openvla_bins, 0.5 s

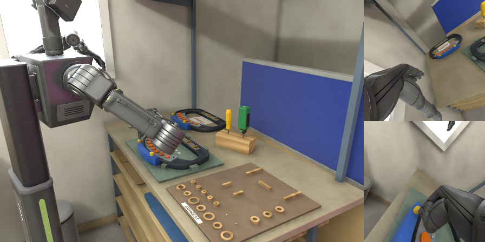R -201 80 1363, -11 85 51, -31 -52 79, 0, tips 18 37 68, 15 37 103, 5 37 62, -9 34 56, -19 33 51. L -471 -279 1549, 3 94 33, -75 24 -62, 81, tips 13 10 103, 18 -89 104, 3 -90 105, -11 -90 102, -24 -88 86. Base. Camera 609, -2 -94 -33

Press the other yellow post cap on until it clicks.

149 135 87 101 136 112 0 128 128 128 128 130 129 128 128 128 128 128 128 128 128 128 128 128 128 128 128 128 255 128 128 128 128 128 128 128 128 128 128 128 128 128 128 128 128 128 128
